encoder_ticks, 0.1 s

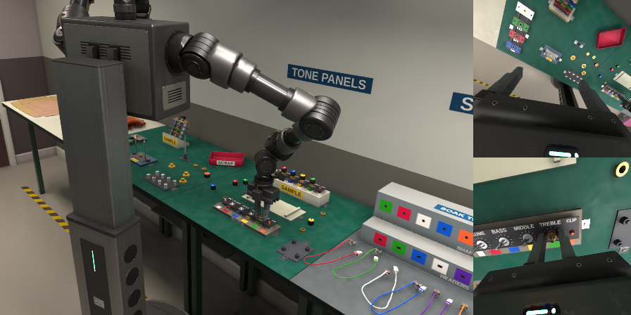R joints 33 66 -89 114 -45 -38 134, 247 -400 45, 0 0 -100, -22 -98 0, 26. L joints 132 35 -133 83 -78 35 130, 564 386 521, 0 0 -100, 0 -100 0, 110. Torso joints 931. Base. Camera -901 -885 778, 82 43 -38, 47 -88 3
2428,2794,1031,3340,1531,1613,3578,26,3544,2441,535,2996,1161,2443,3522,110,931,0,0,2048

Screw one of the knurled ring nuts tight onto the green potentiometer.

2455,2794,994,3343,1543,1614,3220,33,3544,2442,535,2997,1161,2442,3523,110,931,0,0,2048
